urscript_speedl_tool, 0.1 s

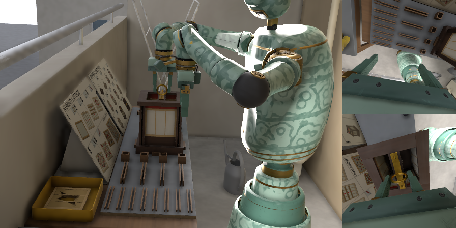R -17 401 1566, 0 100 0, 100 0 -1, 45. L 56 371 1238, 0 100 0, -1 0 100, 110. Base. Camera 1415, 1 31 95, 100 -4 0

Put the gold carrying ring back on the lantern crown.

speedl(in_tool([0.001, -0.004, -0.010, 0.00, 0.00, 0.00]), a=5) # right
rq_move(112) # right
speedl(in_tool([0.000, 0.000, 0.000, 0.00, 0.00, 0.00]), a=5) # left
rq_move(0) # left
set_base([0.000, 0.000, 0.00])
